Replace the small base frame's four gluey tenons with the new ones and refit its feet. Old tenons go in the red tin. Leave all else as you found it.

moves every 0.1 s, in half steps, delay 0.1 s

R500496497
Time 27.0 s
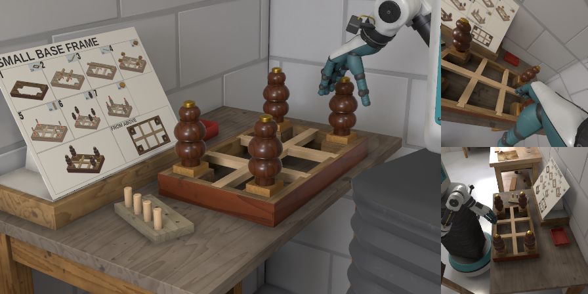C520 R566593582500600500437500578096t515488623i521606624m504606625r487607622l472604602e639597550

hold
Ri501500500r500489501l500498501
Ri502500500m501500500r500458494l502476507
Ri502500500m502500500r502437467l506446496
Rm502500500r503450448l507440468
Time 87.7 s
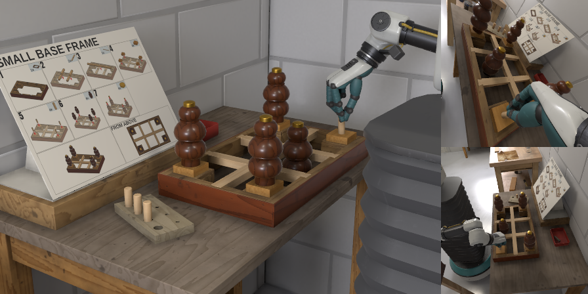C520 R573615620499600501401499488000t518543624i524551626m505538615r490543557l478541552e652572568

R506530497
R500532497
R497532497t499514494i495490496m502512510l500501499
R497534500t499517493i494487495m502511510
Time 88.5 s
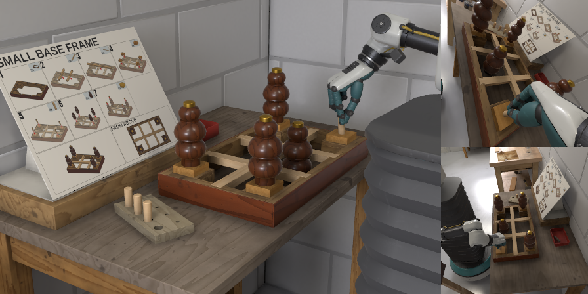C520 R574617620499600501401499488000t518545624i523552626m504531611r489543556l478542551e651572568

R506538500
R504538499
R501538499
R500538500
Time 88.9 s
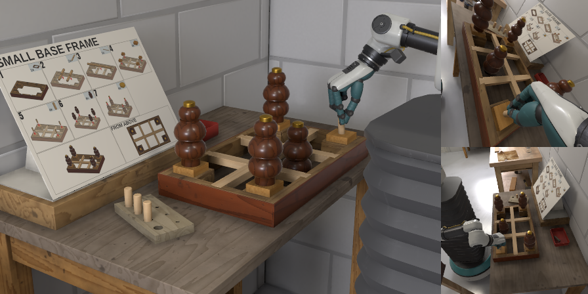C520 R574617620499600502401499488000t518545624i523552626m504531611r489543556l478542551e652572568

R500538503
R501538504
R505536506
R506536503
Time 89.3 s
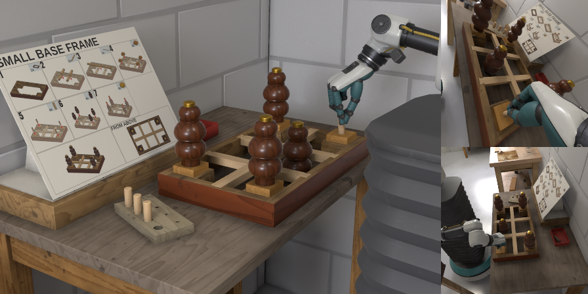C520 R574617620499600502401499488000t518544624i523552626m504531611r489543556l478542551e651573568

R504538502
hold
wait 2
R501538499
hold
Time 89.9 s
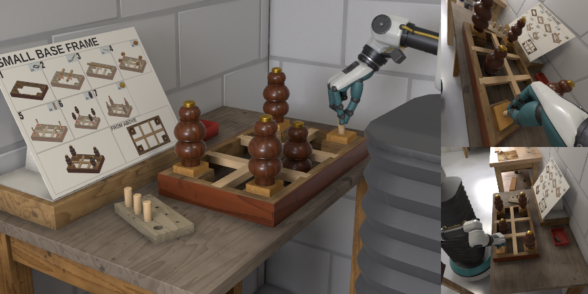C520 R574617620499600502401499488000t518544624i523552626m504531611r489543556l478542551e651572568

R501538501
R501538504
R504538504
R507538505
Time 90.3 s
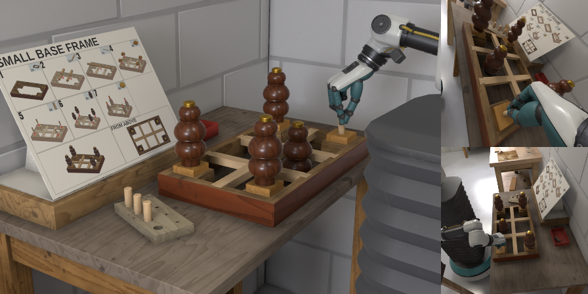C520 R574617620499600502401499488000t519544624i523552626m504531611r489543556l478542551e651573568

R507538502
R506538500
R504538499
R501538499
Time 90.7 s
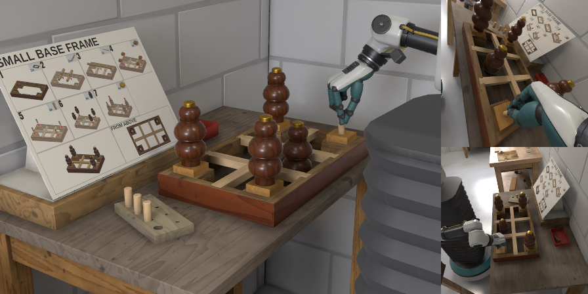C520 R574617620499600502401499488000t518544624i523552626m504531611r489543556l478542551e652572568

R500538503
R501538504
R504538504
R507538505
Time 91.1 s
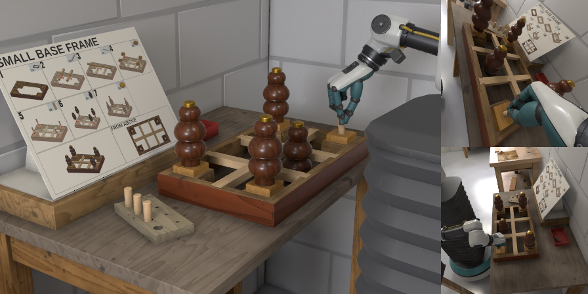C520 R574617620499600502401499488000t519544624i523552626m504531611r489543556l478542551e651573568

R507538502
R506538500
hold
R504538502
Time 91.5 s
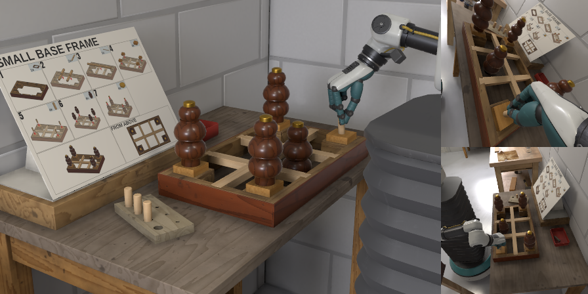C520 R574617620499600502401499488000t518544624i523552626m504531611r489543556l478542551e652572568

hold
hold
R501518501
R499498501r500501499
R494482500t498507496i499496498m502521512r500500502l501500501
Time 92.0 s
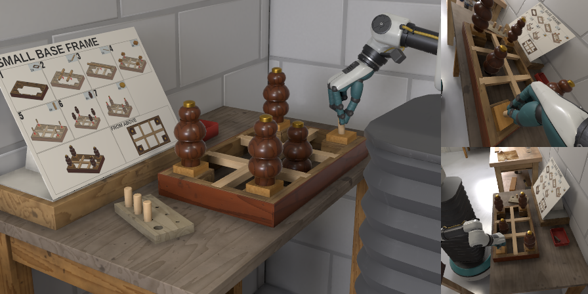C520 R574617620499600501401499488000t518545624i523552626m504532612r489543556l478542551e652572568

R493468498t498501498i500498498r501497504l501498505
R492468494t499481501i502514499m502527508r500499506l501498505
R496472493t498468502i502528500m501533506r500499504l501498506
Rt499460501i500534499m500539503
